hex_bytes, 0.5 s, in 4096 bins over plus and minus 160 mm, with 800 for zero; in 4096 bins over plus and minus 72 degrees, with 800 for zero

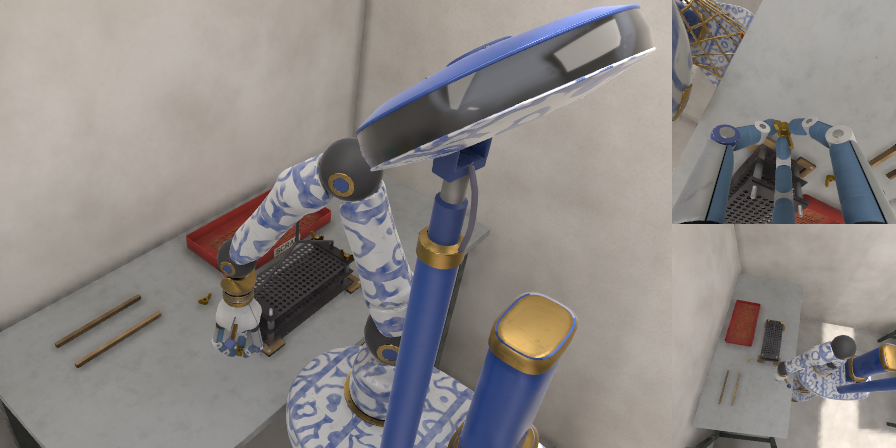R -129 1030 884, -1 100 0, -84 -1 55, 14, tips 0 -15 145, 13 7 145, -12 7 144. Base. Camera 1130, 4 61 79, 100 -7 0

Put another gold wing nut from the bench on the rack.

5DD8206D88038042F9FFF800800800800800800800800800800800800
